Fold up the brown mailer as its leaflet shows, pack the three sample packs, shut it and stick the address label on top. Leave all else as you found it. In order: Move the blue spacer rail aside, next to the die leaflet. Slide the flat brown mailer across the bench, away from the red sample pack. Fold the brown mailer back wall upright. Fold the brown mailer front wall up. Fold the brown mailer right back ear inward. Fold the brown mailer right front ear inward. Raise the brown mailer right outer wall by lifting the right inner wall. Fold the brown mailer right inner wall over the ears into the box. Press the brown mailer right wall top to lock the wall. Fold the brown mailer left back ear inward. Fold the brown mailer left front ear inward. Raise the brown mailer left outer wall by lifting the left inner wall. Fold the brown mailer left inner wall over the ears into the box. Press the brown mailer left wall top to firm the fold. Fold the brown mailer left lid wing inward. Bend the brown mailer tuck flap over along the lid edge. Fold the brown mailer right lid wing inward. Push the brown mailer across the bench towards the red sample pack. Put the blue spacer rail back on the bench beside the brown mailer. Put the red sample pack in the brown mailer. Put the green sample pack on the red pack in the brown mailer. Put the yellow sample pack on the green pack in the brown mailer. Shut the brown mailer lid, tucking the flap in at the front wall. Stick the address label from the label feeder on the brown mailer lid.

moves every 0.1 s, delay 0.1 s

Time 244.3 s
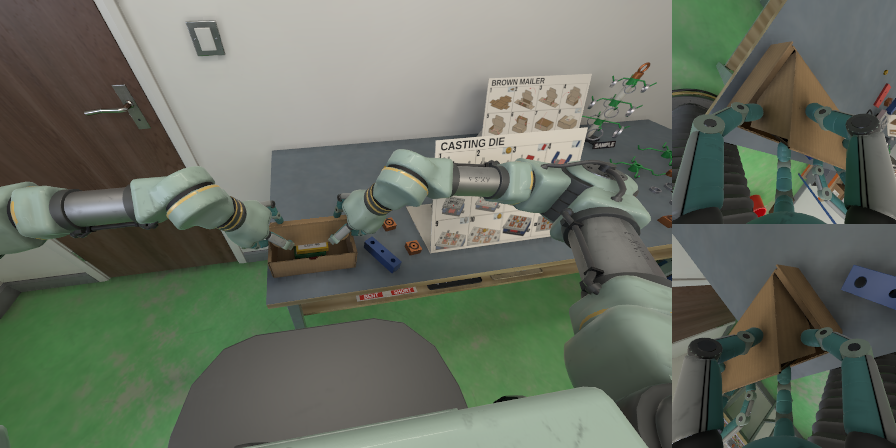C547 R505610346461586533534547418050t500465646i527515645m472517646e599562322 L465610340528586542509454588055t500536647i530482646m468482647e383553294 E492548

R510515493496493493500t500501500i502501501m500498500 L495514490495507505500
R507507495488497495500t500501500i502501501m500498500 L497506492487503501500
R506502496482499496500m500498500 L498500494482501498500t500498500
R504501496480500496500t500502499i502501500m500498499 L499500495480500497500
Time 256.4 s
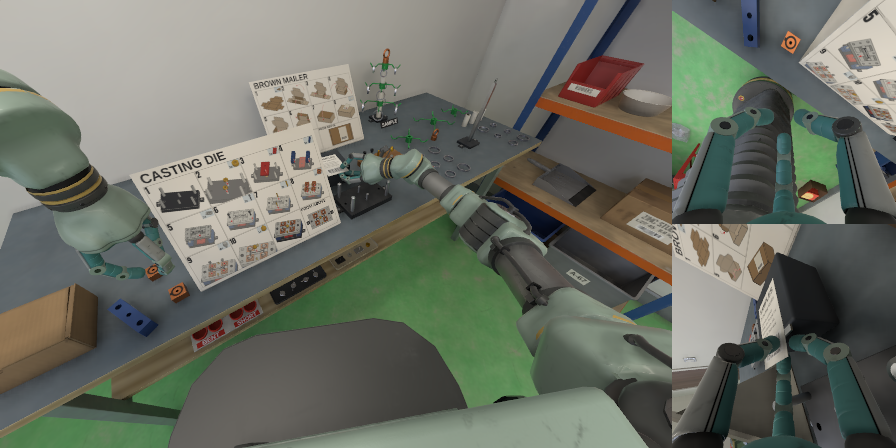C547 R509620420424541550520588457012t500487647i513507647m488507647e576586324 L424584305500600500486500599028t500522646i519489647m481489647e366529266 E492548

Rt500505500i495498500m505497500
Rt500500499i495498500m505496500
Rt500499499i495497500m505496499
Ri495497500m506495499
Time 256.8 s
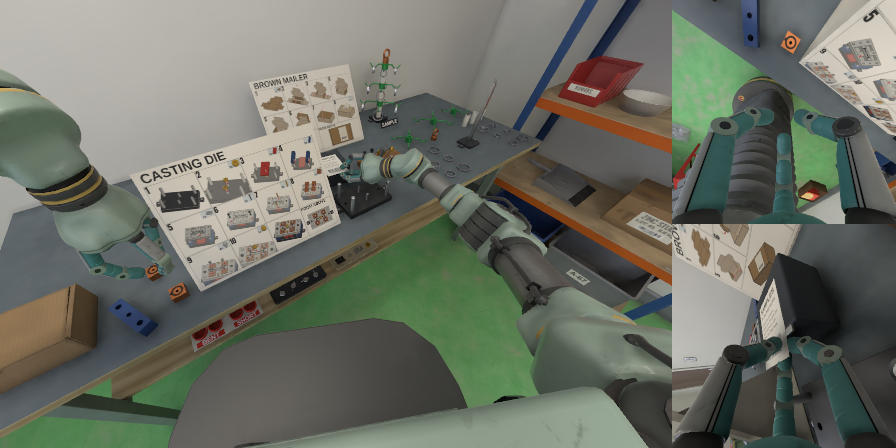C547 R509620420424541550520588458005t500489647i508505647m491506648e576586324 L424584306500600500486500599028t500522646i519489647m481489647e366529266 E492548

Rt500505498i497498497m506496496
Rt500510496i492495494m512493492
Rt500515493i486493489m516491488
Ri485492490m517490488
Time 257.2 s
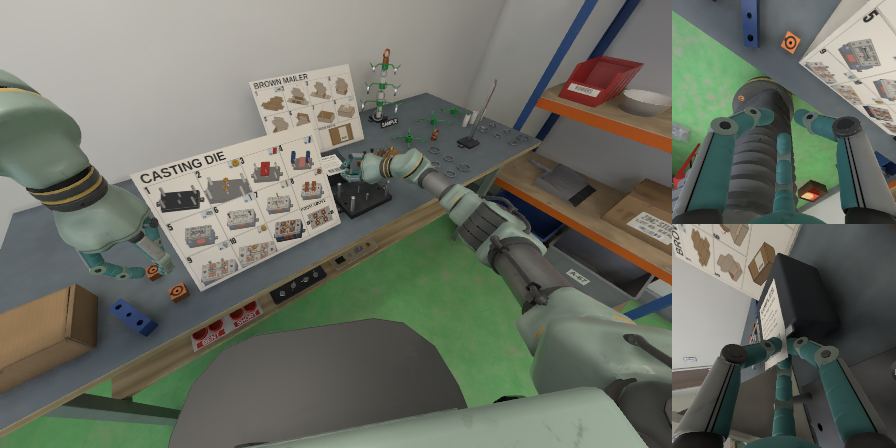C547 R509620420424541550520588458000t500490646i506502646m494504647e576586324 L424584306500600500486500599028t500522646i519489647m481489647e366529266 E492548

hold
Rm516490489
hold
R503498496
R506495493
R509493489
